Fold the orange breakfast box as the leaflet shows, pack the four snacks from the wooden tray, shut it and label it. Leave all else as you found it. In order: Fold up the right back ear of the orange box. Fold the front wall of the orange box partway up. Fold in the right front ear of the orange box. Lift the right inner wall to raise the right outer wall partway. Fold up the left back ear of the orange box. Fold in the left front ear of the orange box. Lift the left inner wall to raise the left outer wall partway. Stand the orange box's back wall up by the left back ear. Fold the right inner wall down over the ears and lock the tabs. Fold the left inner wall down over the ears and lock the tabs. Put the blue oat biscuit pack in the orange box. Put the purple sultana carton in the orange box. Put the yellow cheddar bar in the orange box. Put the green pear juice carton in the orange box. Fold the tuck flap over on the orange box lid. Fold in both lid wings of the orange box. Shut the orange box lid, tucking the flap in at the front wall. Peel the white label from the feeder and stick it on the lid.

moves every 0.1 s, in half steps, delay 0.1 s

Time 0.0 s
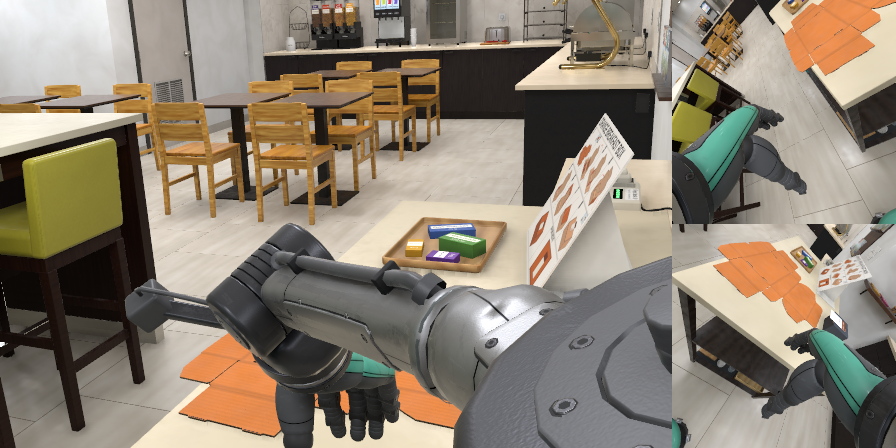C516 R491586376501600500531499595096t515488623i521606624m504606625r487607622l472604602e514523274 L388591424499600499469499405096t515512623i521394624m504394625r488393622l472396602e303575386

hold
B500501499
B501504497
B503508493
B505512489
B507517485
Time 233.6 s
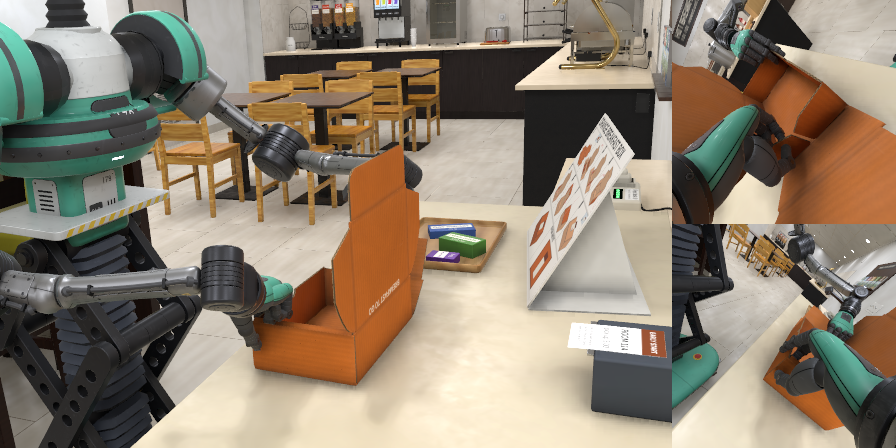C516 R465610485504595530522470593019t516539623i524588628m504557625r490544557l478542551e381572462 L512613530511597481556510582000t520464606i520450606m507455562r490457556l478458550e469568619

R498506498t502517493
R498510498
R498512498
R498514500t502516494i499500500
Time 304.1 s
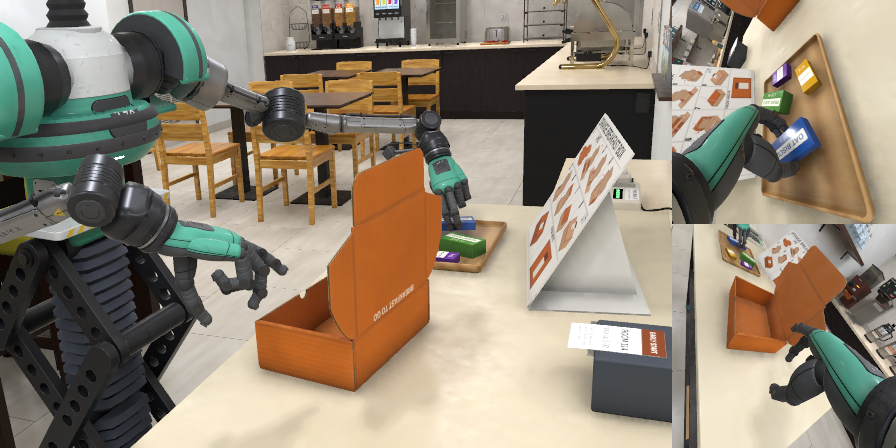C516 R460584456515599508587483547073t515517624i525632608m506577626r490540566l478539559e354563453 L558610630526597500503499600044t515484624i524424625m507424625r490460559l479460553e468551649

L472458436498508500500
L460476410498512500500
L455484397500514500500r499499499l500499499
L451490392500514500500
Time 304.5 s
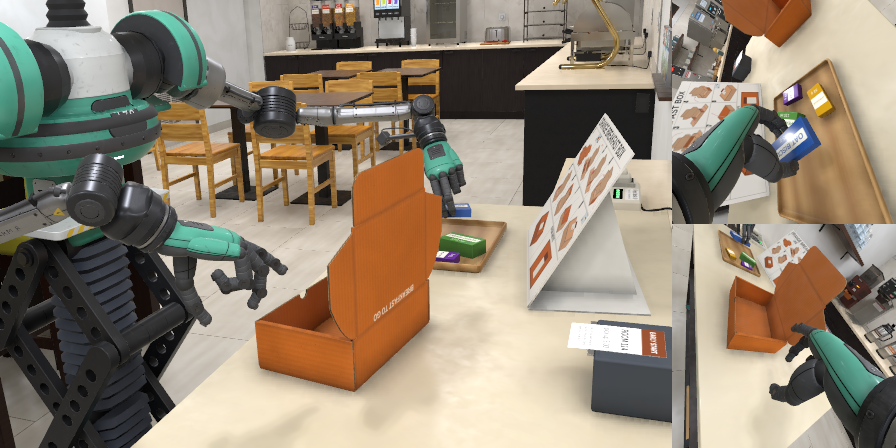C516 R460584456515599508587483547073t515517624i525632608m506577626r490540566l478539559e354563453 L552603617526596498509499600044t515483624i524424625m507424625r490459557l479459552e463553653

L452490390498514502500
L450490390498514502500r500498499
L452490390500514500500e502512488
L450490390500514500500e507512483
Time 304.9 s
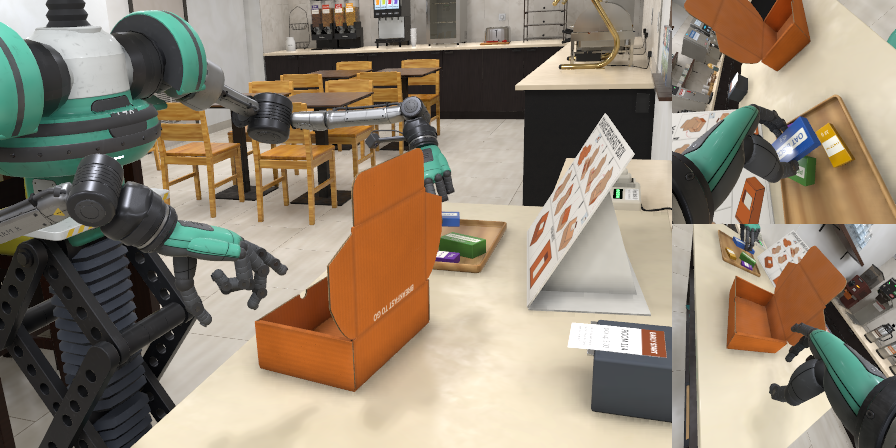C516 R460584456515599508587483547073t515517624i525632608m506577626r490540566l478539559e354563453 L542601595525597496518499598044t515483624i524424625m507424625r490457556l478458551e462556652

L452490390498514500500e510516475
L452490390498514500500
L450492390498514502500
L450490390500514502500
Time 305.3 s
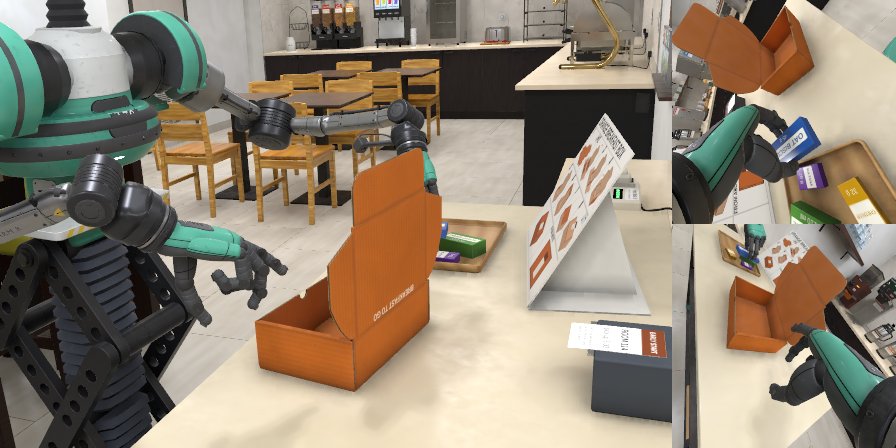C516 R460584456515599508587483547073t515517624i525632608m506577626r490540566l478539559e354563453 L532599573525597494527499596044t515483624i524424625m507424625r490457556l478458551e464559646

L450490390500514500500
L452490390500514500500
L452490390498514500500
L450488390498514500500
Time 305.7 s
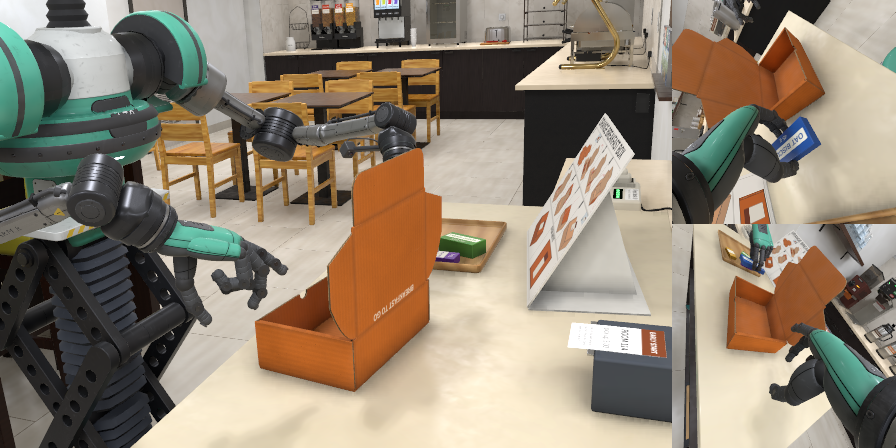C516 R460584456515599508587483547073t515517624i525632608m506577626r490540566l478539559e354563453 L522598551524597492537499593044t515483624i524424625m507424625r490457556l478458551e468563635

L450490390498514500500
L452490390500514500500
L452490390500514500500
L452494399500514500500
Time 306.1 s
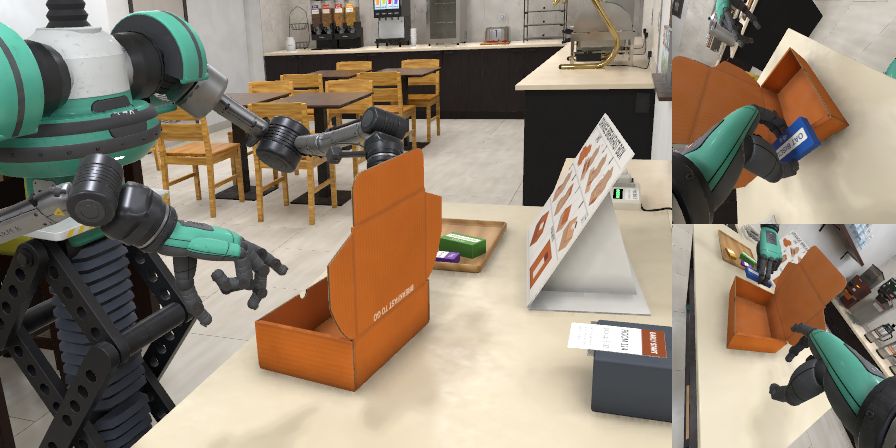C516 R460584456515599508587483547073t515517624i525632608m506577626r490540566l478539559e354563453 L512596528523597489546499589044t515483624i524424625m507424625r490457556l478458551e471565620

L458502410498512500500
L469520434498508500500
L482542461
L492566485500502500500
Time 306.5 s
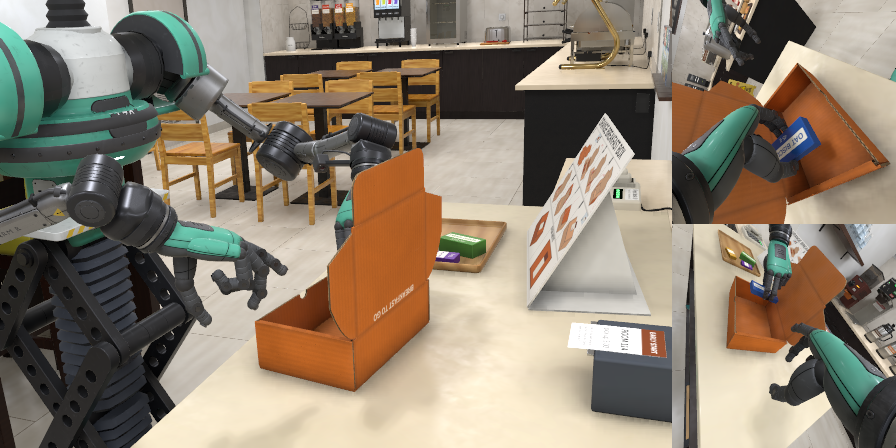C516 R460584456515599508587483547073t515517624i525632608m506577626r490540566l478539559e354563453 L505598512522597487552499585044t515483624i524424625m507424625r490457556l478458551e471567609

L497578495
L500576502
L500566502
L500548500
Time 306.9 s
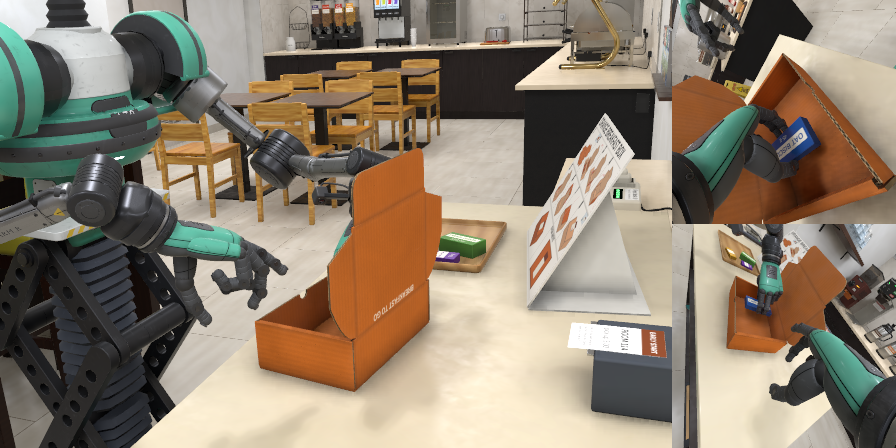C516 R460584456515599508587483547073t515517624i525632608m506577626r490540566l478539559e354563453 L504613511522597487553499585044t515483624i524424625m507424625r490457556l478458551e468570608

L498534500
L500518502
L500508502
hold
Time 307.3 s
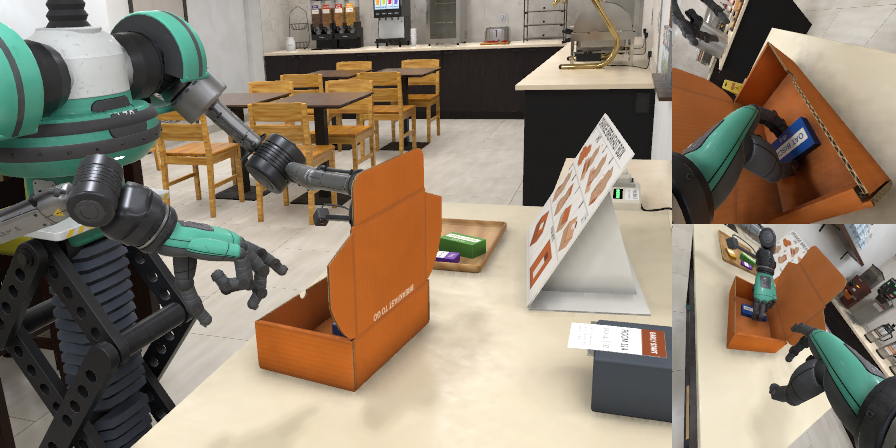C516 R460584456515598508587483547073t515517624i525632608m506577626r490540566l478539559e354563453 L504618511522597487553500585044t515484624i523424625m507424625r490457556l478458551e466571607

hold
Lt500494499i500503500m500503499
Lt500499500i500499500m500501500
Lt500501500m500499500
Lt500501500i500498500m500498500
Lt500502500i500498500m500498500
Lt500502500i500497500m500497500
Lt500508500i500490500m500492500r500502503l501502502
Lt500511500i500482500m500488500r500501503l501503503
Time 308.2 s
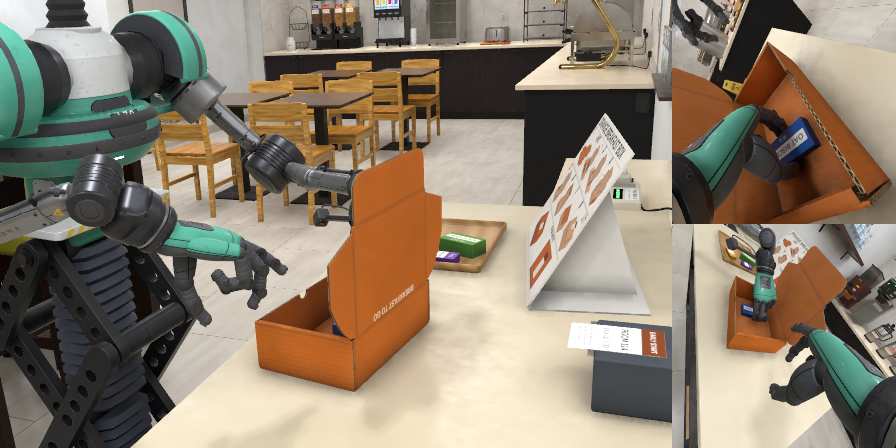C516 R460584456515598508587483547073t515517624i525632608m506577626r490540566l478539559e354563453 L504619511522597486553500585051t515487624i523422625m507420625r490457556l478458551e466571607

Li501481500r500502506l500501505
Li501486499r500500504l500501504
Li501493499r500500502
Lr500500502l501500502
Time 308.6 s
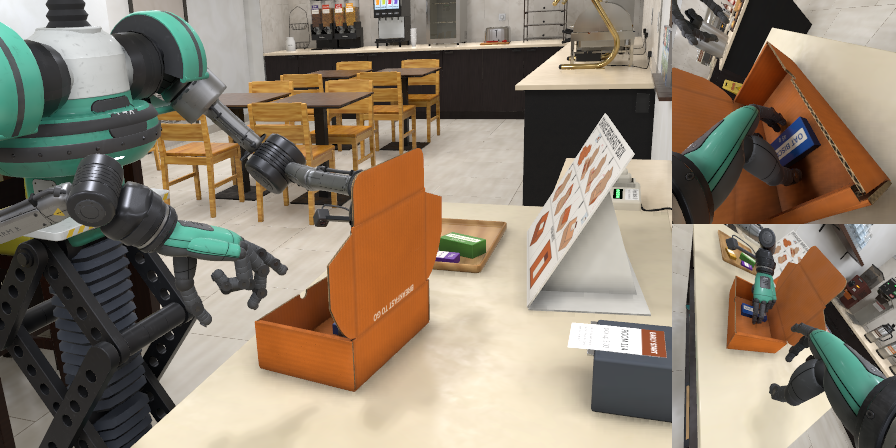C516 R460584456515598508587483547073t515517624i525632608m506577626r490540566l478539559e354563453 L504619511522597487553500585077t515498624i524402625m507409625r490459562l478461556e466571607

L500484500i501500500r500500502
L500456500i500503500r500500502l500500502
L502428500i500506501r500500502
L504412503500498500500i499506501
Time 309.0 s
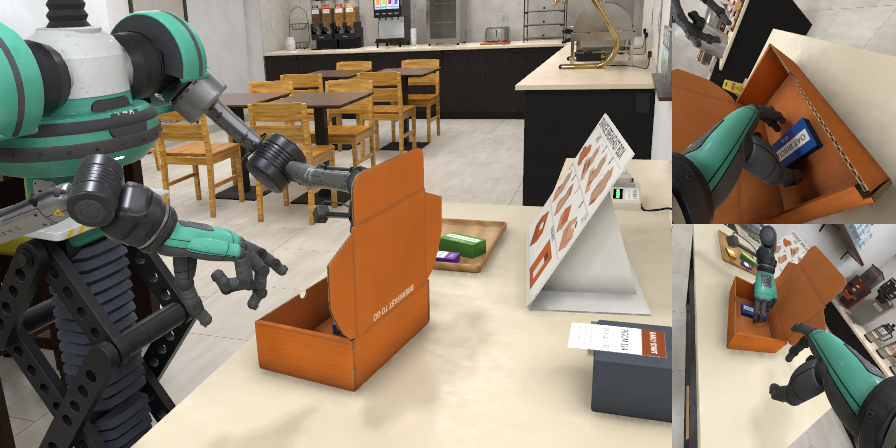C516 R460584456515599508587483547073t515517624i525632608m506577626r490540566l478539559e354563453 L504614511522597487553500585077t515498624i524403624m507409625r490459564l479461559e468570608

L511418518500490502500i500505501r500501501
L522434540497476506500r500501501
L537458567497458508500i500501500
L553480592496442510500
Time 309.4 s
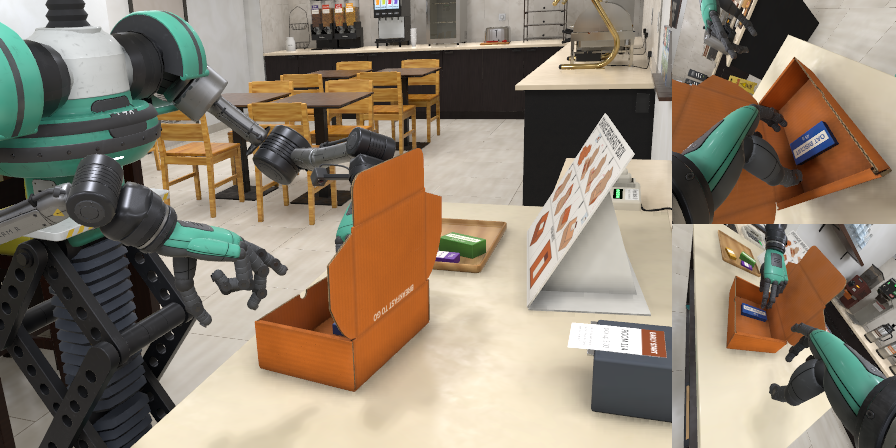C516 R460584456515598508587483547073t515517624i525632608m506577626r490540566l478539559e354563453 L507599516522597488543501590074t515498624i524409626m507409625r490460566l478461559e470568615

L565496610498432512500
L567502619496426513500
L567502619496424513500
L567502621496426513500
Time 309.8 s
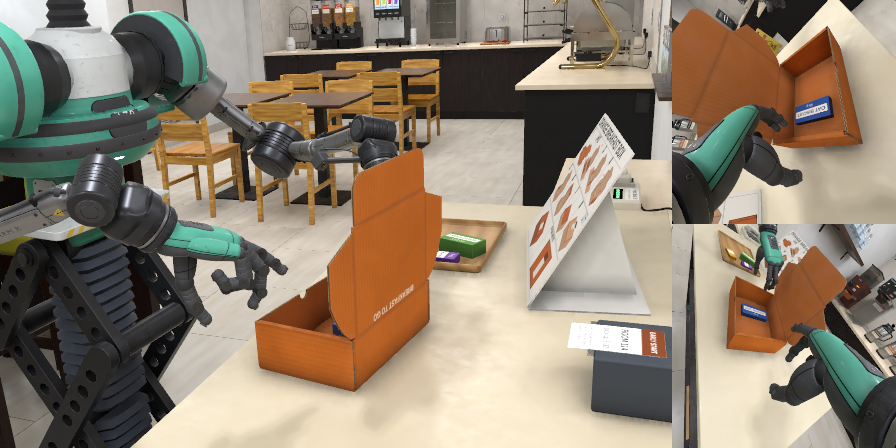C516 R460584456515598508587483547073t515517624i525632608m506577626r490540566l478539559e354563453 L519598538517598495496505600074t515498624i524409625m507409625r490460566l478461559e464568633

L569502619498426514500
L569504619498426514500
L569504619498424512500
L569504619498426512500
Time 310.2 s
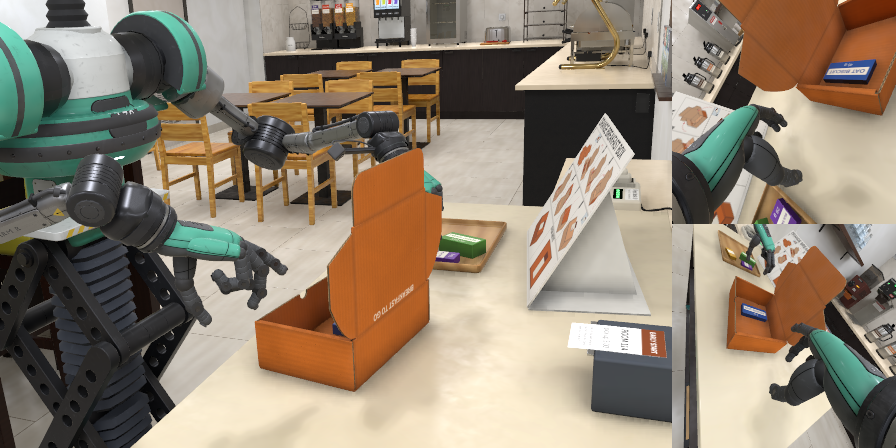C516 R460584456515598508587483547073t515517624i525632608m506577626r490540566l478539559e354563453 L533599562509600500447505585074t515498624i524409625m507409625r490460566l478461559e460565644

L564502614496430511500
L559504605496436511500
L544504578499452508500
L522502538501474504500
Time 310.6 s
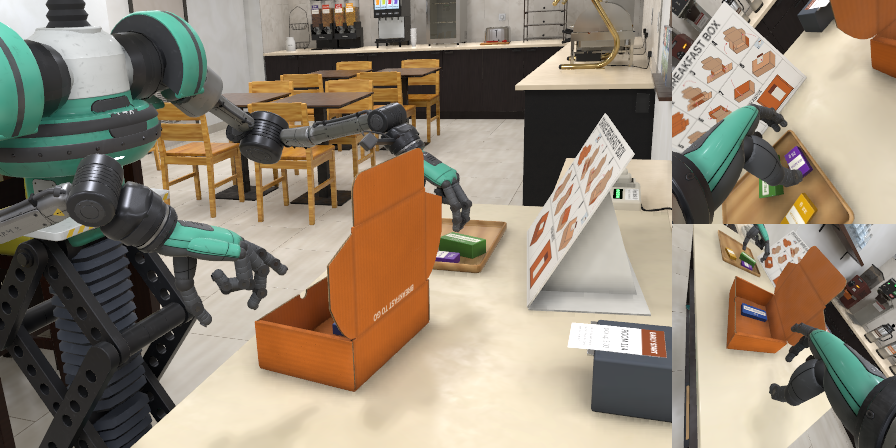C516 R460584456515598508587483547073t515517624i525632608m506577626r490540566l478539559e354563453 L545599584501600500414501551074t515498624i524409625m507409625r490460566l478461559e458564648

hold
hold
hold
hold
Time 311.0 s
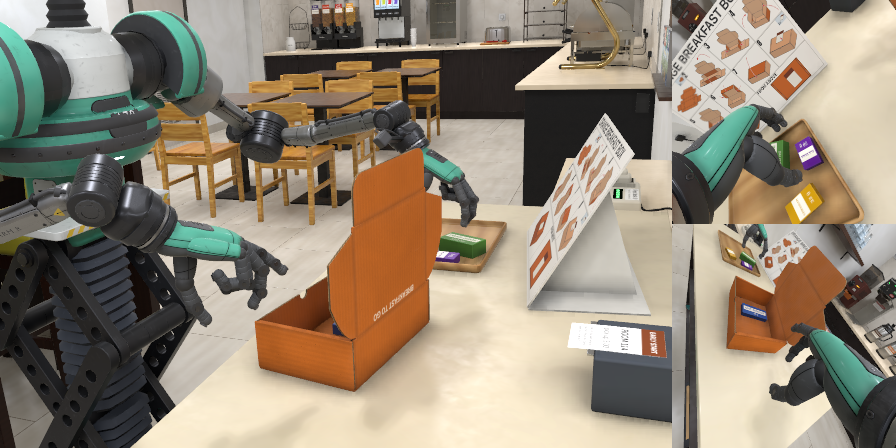C516 R460584456515598508587483547073t515517624i525632608m506577626r490540566l478539559e354563453 L547599587500600500411500545074t515498624i524409625m507409625r490460566l478461559e458564648

hold
hold
L500502498
hold
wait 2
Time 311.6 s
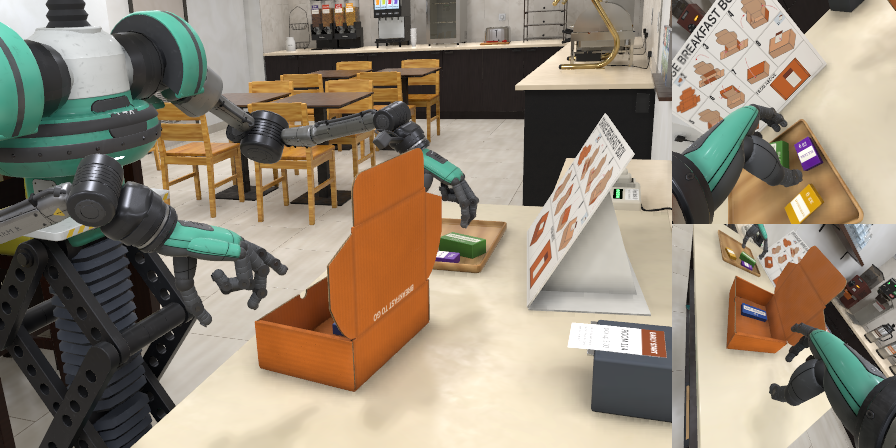C516 R460584456515599508587483547073t515517624i525632608m506577626r490540566l478539559e354563453 L547600586500600500411500545074t515498624i524409625m507409625r490460566l478461559e458564647

L500522502t500497500i500501500m500501500
L499544504t501492500i500503500m500503500r500500499l501499499
L499560504t500498500i500501500m500501500r499500500l501500501
L499556504t500501500i500501500r500500501
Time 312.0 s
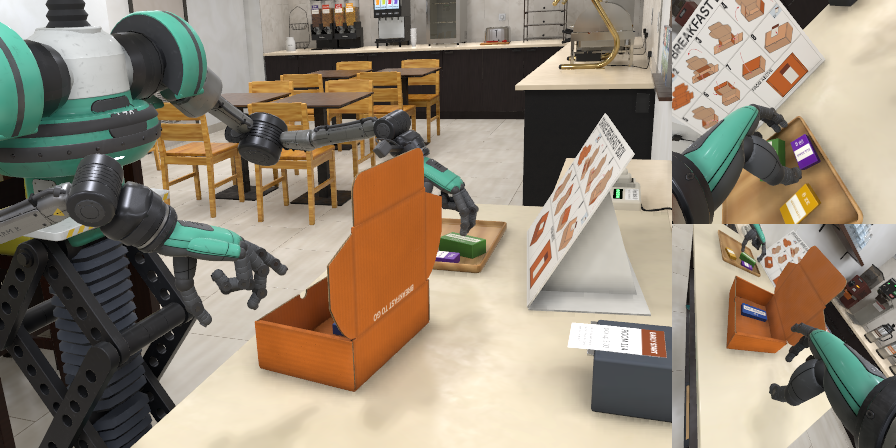C516 R460584456515598508587483547073t515517624i525632608m506577626r490540566l478539559e354563453 L547607587500600500411500545067t515493624i524411625m507411625r490460565l479461559e457566647

L500552502500502500500r500500501l500500501
L500544502
L500536500
L498530500
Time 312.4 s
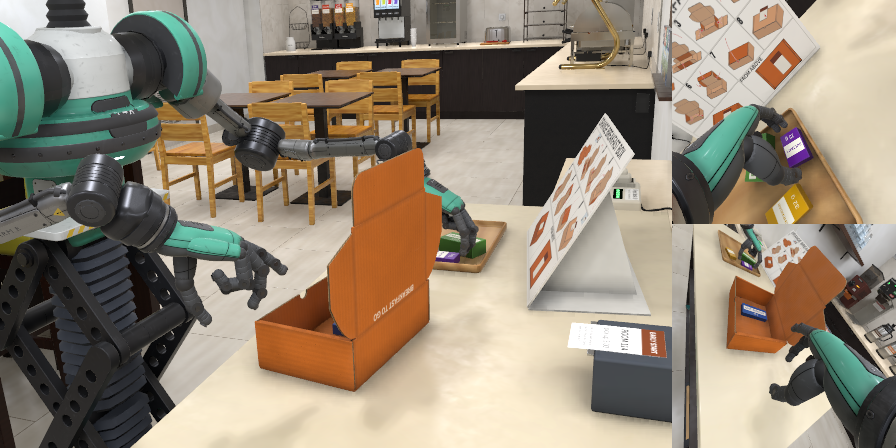C516 R460584456515599508587483547073t515517624i525632608m506577626r490540566l478539559e354563453 L547616587500600500411499546070t515495624i524411625m507410625r490460567l479461560e455568646

L500518500
hold
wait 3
Lt500497500i500503500m500503500
Lt500495500i500505500m500505500
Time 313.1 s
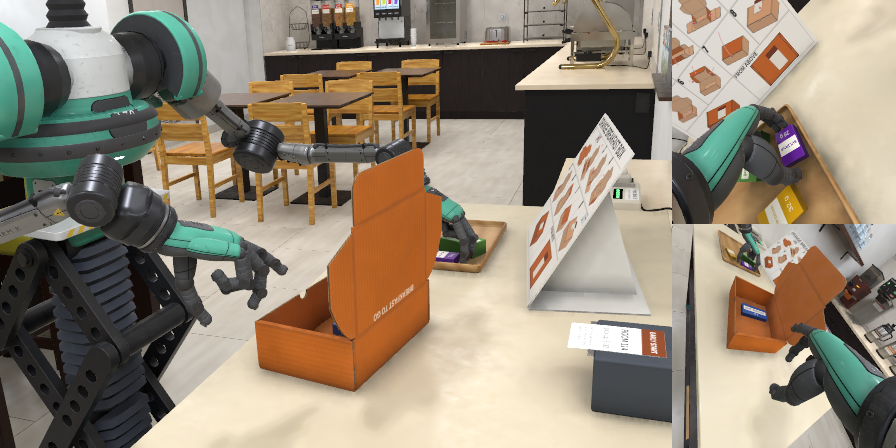C516 R460584456515599508587483547073t515517624i525632608m506577626r490540566l478539559e354563453 L547618587500600500411500546070t515495624i524411625m507410625r490460567l479461560e455569645

Lt500495500i500505500m500505500
Lt500495500i500505500m500505500
Lt500495500i500505500m500505500
Lt500496500i500505500m500505500
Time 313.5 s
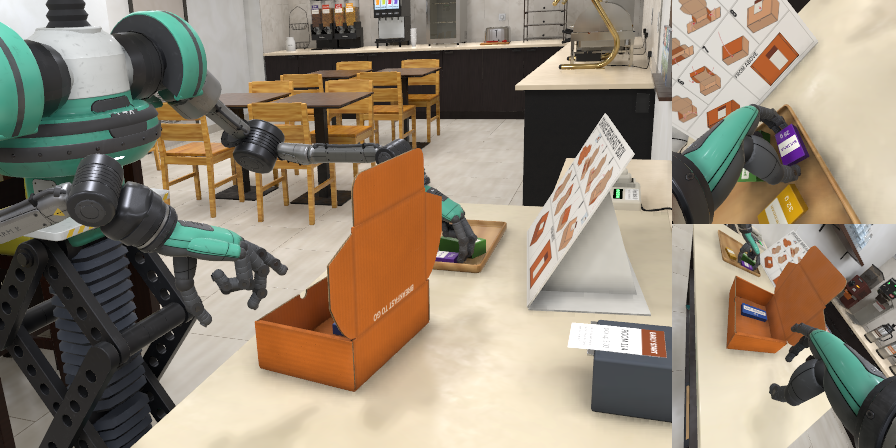C516 R460584456515599508587483547073t515517624i525632608m506577626r490540566l478539559e354563453 L547618587500600500411500546057t515489624i524417625m507417625r490460567l479461560e455569645

Lt500501500i500501500m500501500
Lt500496500i500501500m500501500r500500499
Lt500490500i500503500m500503500r500500497l500500498
Lt501487499i499505500m500505499l501500497
Lr500500497
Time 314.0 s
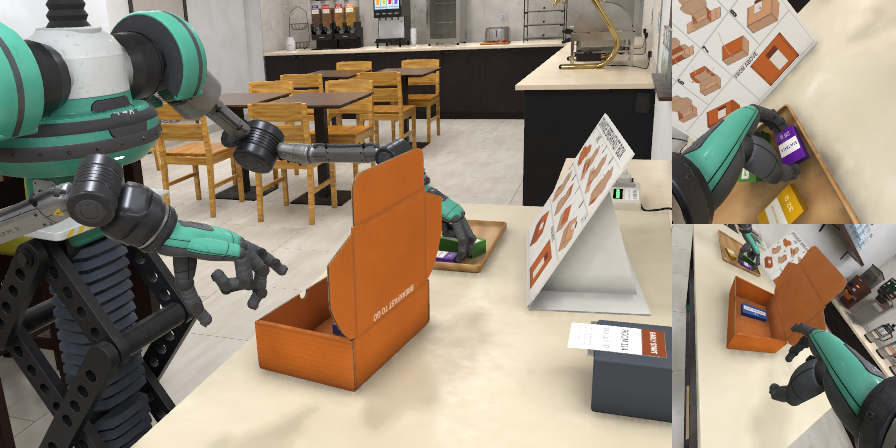C516 R460584456515598508587483547073t515517624i525632608m506577626r490540566l478539559e354563453 L547618587500600500411500546054t515488625i524419626m507418626r490460565l479461559e455569645

Lt501488499i499507500m500507499r500500497l501499497
L500496500i500507499r500500497
L498476500r500500497l500500498
L498454498r500500497l500500498
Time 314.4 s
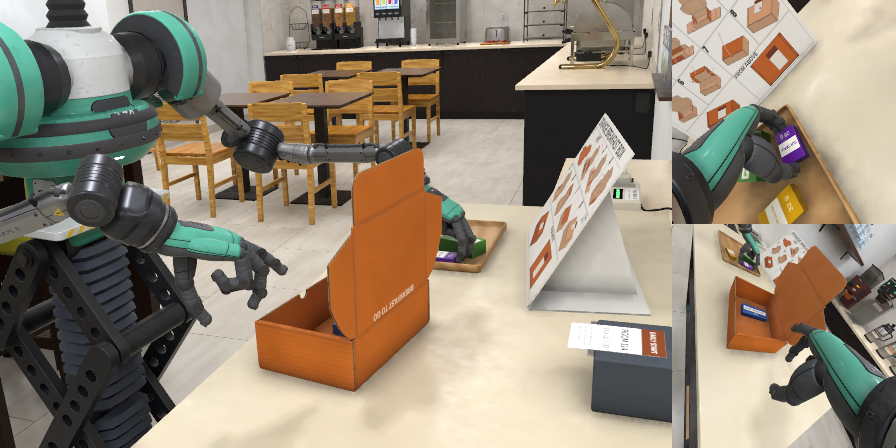C516 R460584456515599508587483547073t515517624i525632608m506577626r490540566l478539559e354563453 L547618587500600500411500546053t515487625i524419626m507419625r490460561l479460555e455568645

L495440493
L489438482r500499497l500499498
L475450457
L463466433500502500500
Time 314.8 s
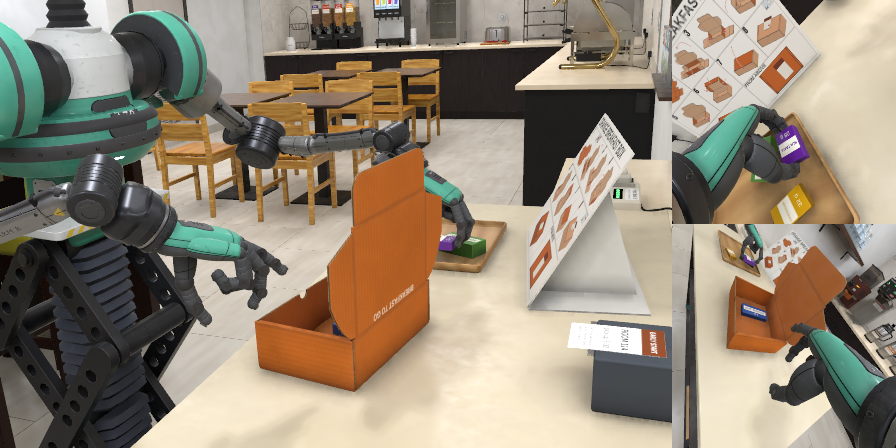C516 R460584456515599508587483547073t515517624i525632608m506577626r490540566l478539559e354563453 L545607585500600500411500546053t515487625i524420625m507419625r490459558l479460553e456567646

L448480412r500499499l500499499
L443486405500502500500
L440488401500504500500
L440490401r499499499
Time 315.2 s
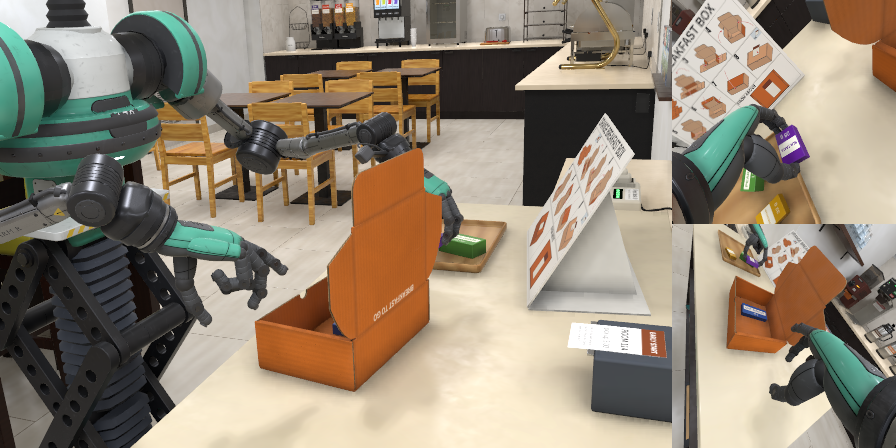C516 R460584456515599508587483547073t515517624i525632608m506577626r490540566l478539559e354563453 L535603568500600501412500547053t515487625i524420625m507419625r490458557l478458551e457571639

L440490401500504502500
L440490399
L442488399
L440490399500502500500
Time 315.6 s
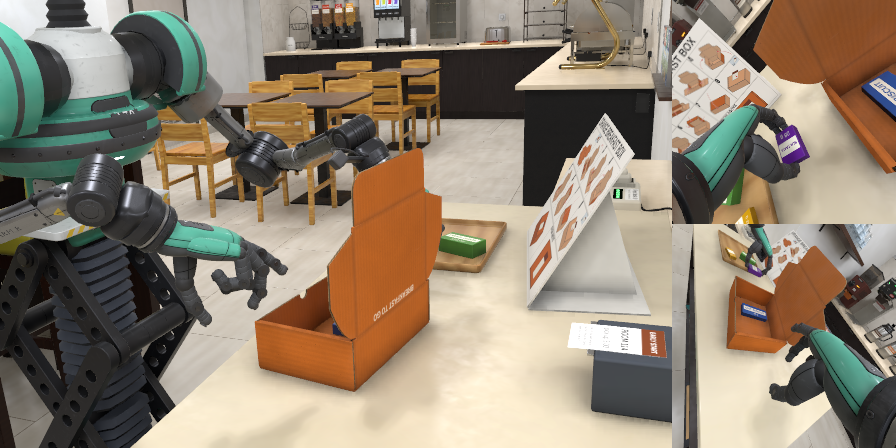C516 R460584456515599508587483547073t515517624i525632608m506577626r490540566l478539559e354563453 L523601548500600501413499549053t515487625i524420625m507419625r490458556l478458551e458575627

L440490401498504500500
L440490401
L442490401500502500500
L440488401500502500500
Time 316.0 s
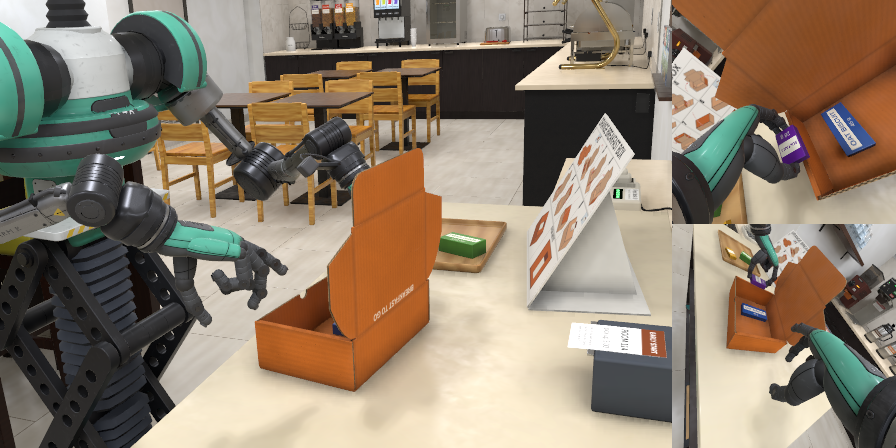C516 R460584456515599508587483547073t515517624i525632608m506577626r490540566l478539559e354563453 L511598528500600500414500550053t515487625i524420625m507419625r490458556l478458551e458578612

L440490401500504500500
L440490401e508486426
L440488399500504502500e527468434
L443490405e527464436
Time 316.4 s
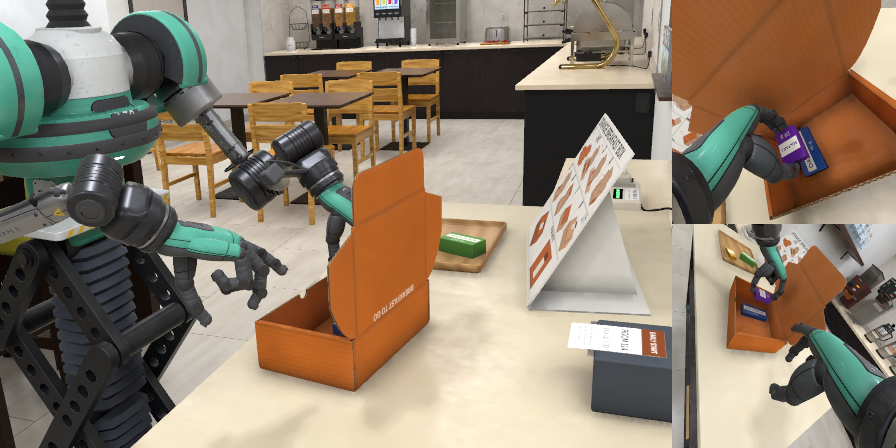C516 R460584456515599508587483547073t515517624i525632608m506577626r490540566l478539559e354563453 L499596508500600501414500552053t515487625i524420625m507419625r490458556l478458551e460575597

L451500419e508478439
L460514434498502500500e490492450
L476538460e484504473
L489558482e483510495
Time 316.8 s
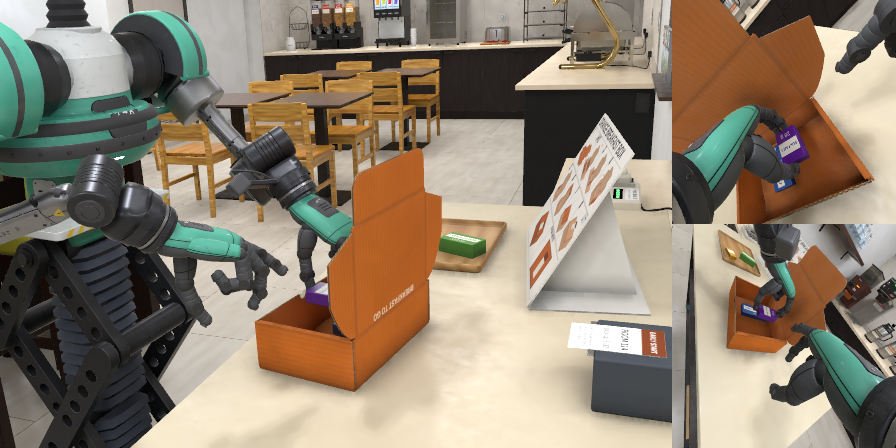C516 R460584456515599508587483547073t515517624i525632608m506577626r490540566l478539559e354563453 L490598492500600501415500553053t515487625i524420625m507419625r490458556l478458551e460572587

L496576497e483516507
L500578500e484516510
L500568502
L500554502
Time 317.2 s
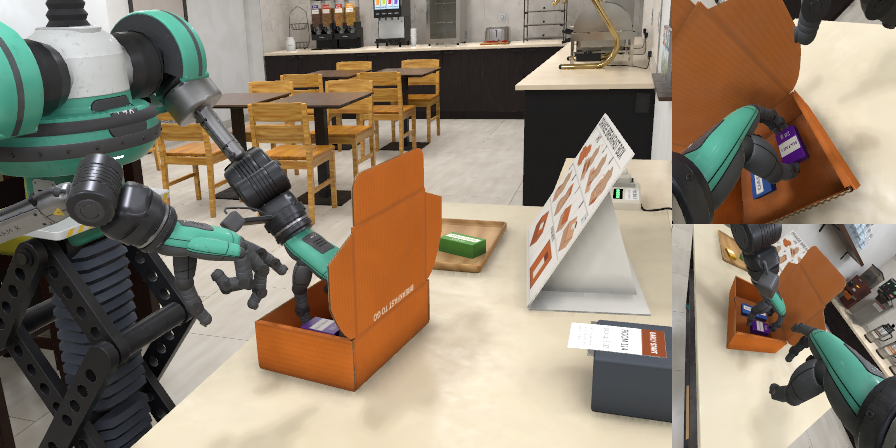C516 R460584456515599508587483547073t515517624i525632608m506577626r490540566l478539559e354563453 L489612491500600500415500553053t515487625i524420625m507419625r490458556l478458551e457575588

L500536500
L500524500
L500510500
L500506502
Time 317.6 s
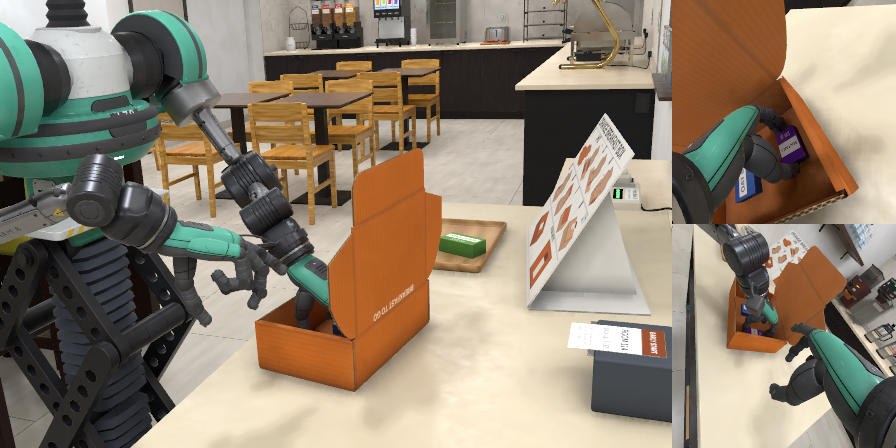C516 R460584456515598508587483547073t515517624i525632608m506577626r490540566l478539559e354563453 L489619491500600500415500553053t515487625i524420625m507419625r490458556l478458551e456576589

hold
hold
L500500500500500500500
hold
hold
hold
L500500500
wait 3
Lt501491499i500504500m499504499r500499500
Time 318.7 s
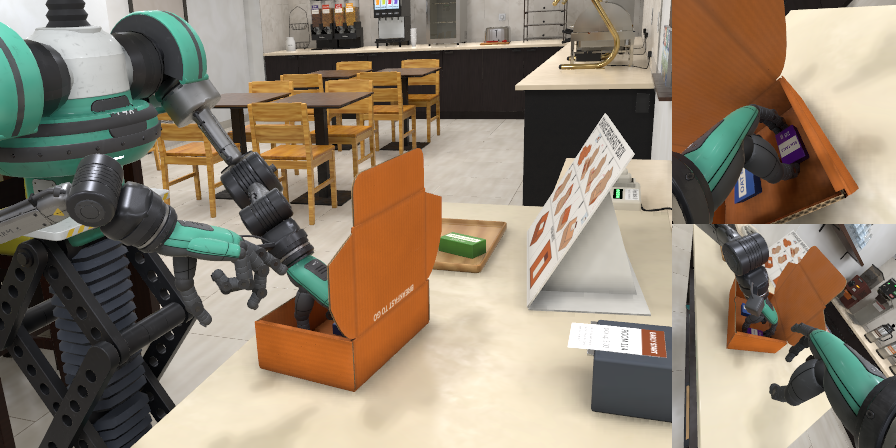C516 R460584456515598508587483547073t515517624i525632608m506577626r490540566l478539559e354563453 L489619491500600499415500553056t515489625i524419625m507418626r490458556l478458551e456576589

Lt500498500i500501500m500501500r500499500
Lt500501500i500499500m500499500r500501500
Lt500501500i500499500m500499500r500501500
Lt500501500i500498500m500498500
Lt500502500i500497500m500497500
Lt500506500i500494500m500494500r500500502l500501501
Lt500511500i500489500m500489500r500500504
Lt500512500i500488500m500488500r500501503l501502505
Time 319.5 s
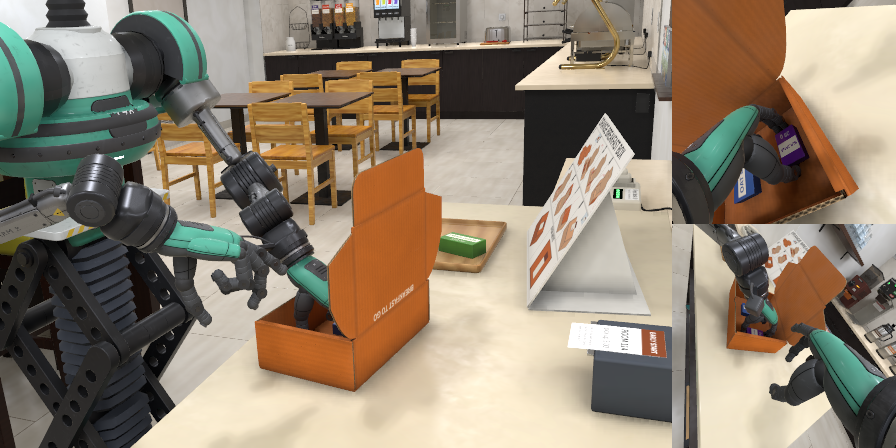C516 R460584456515598508587483547073t515517624i525632608m506577626r490540566l478539559e354563453 L489619491500600499415500553069t515496625i524411625m507411626r490458558l478459552e456577589

Lr500501506l500500504
Ll500501503
Lr500500504l500500502
L500492500r500500502
